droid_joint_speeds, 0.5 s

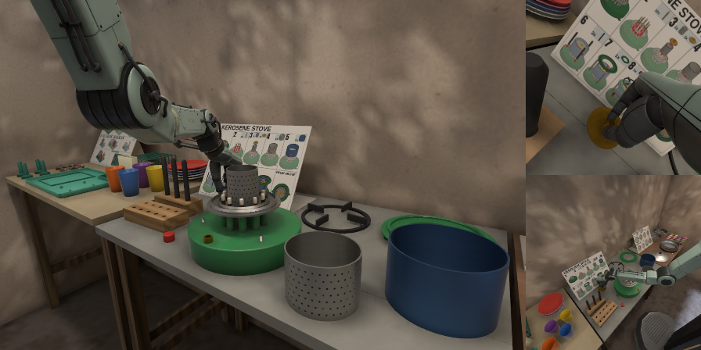R joints -38 21 63 -15 -50 25, 600 374 67, 0 0 -100, 95 32 0, 2, tips 19 40 149, 21 70 150, 8 52 81, -13 49 73. Torso joints 778. Base. Camera 51 -386 357, 67 70 -25, 72 -69 -3

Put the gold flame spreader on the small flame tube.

[0.00, -0.03, 0.46, 0.07, -0.42, -0.12, 1.00, 0.000, 0.000, 0.000, 0.000, 0.000, 0.000, 0.000, 0.001, -0.005, 0.000, 0.004, -0.009, 0.000, 0.000, 0.000, 0.000]
